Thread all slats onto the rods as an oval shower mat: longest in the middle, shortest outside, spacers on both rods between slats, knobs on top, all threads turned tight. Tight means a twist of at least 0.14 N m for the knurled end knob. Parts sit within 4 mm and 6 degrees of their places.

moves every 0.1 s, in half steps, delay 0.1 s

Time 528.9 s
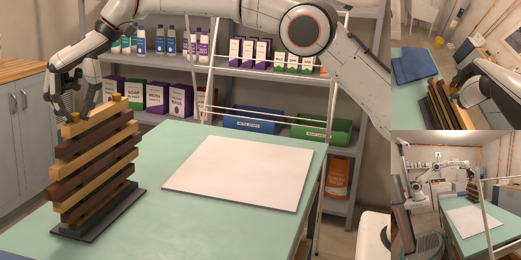C520 R431590518500600499402500482016t521548676i534585678m509586678r486557589l470556580e555531483

R502494499503556500500r499501496l500501497
R502494499503556500500m499495498r499501496l500501497
R503494500503554500500
R503494500503554500500r500501497l500501497
R502494499502556499500
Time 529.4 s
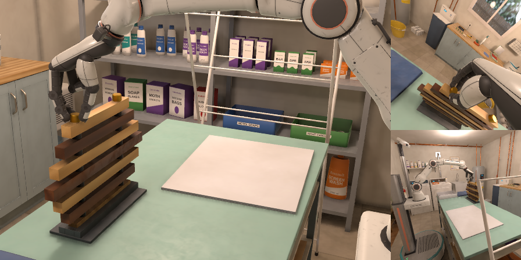C520 R431590518500600499407500536016t521548676i534585678m509586677r486558583l470558575e561522474

R500494500502564499500
R500496500503568498500t502510498r499502498l500501499
R500496500503572498500
R500496500503572498500
R502496499503558498500
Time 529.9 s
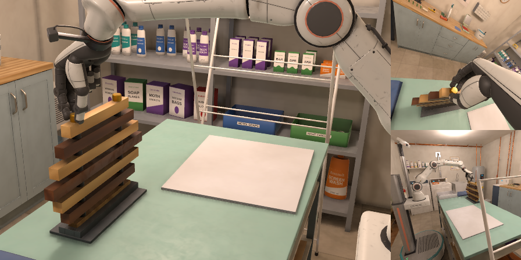C520 R430590517499600499446500584016t521548677i534585678m508586677r485560580l469559572e554526469

R503496500502540499500
R504496499500518497500
R504496499500506497500
hold
Ri498494498r500501500
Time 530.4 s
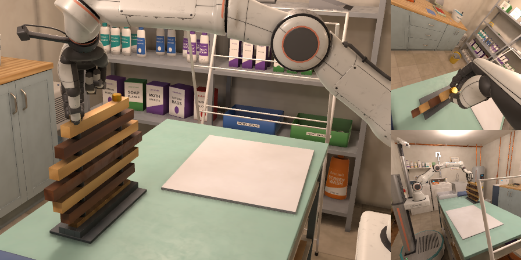C520 R430589517499600500475500597016t521548677i534585678m508586677r485560579l469560572e546536467

hold
hold
R504496502
R502494503
hold
R504494502
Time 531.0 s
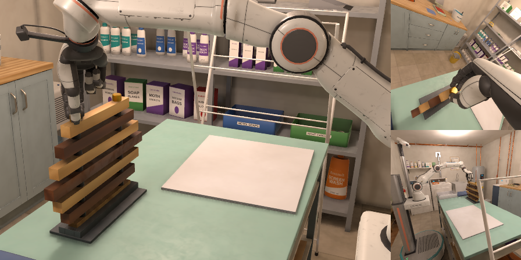C520 R430589517500600500475500597016t521548677i534585678m508586677r486561580l469560572e545536467

hold
hold
Rt502507498i499496499m500498499
R504494502500498500500t500502500i500499500m500499500
Rt500499500i500501500m500501500
R504496502500496500500t500499500i500501500m500502500
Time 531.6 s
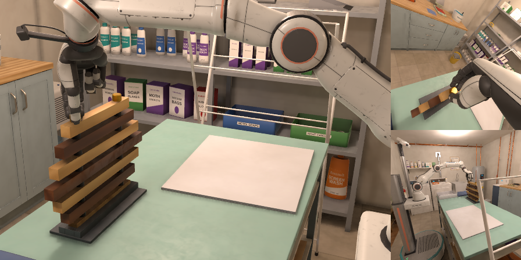C520 R430589518500600500474500597017t521547677i534585678m508586678r486561580l469560572e545536467

R504498502500486500500t500499500i500502500m500503500
R504500502500472500500t500498500i500503500m500503500
R504498502500450500500t500497500i500503500
R506498501500434503500t500497499
R506498501500430503500i500501500r500499502l501498504
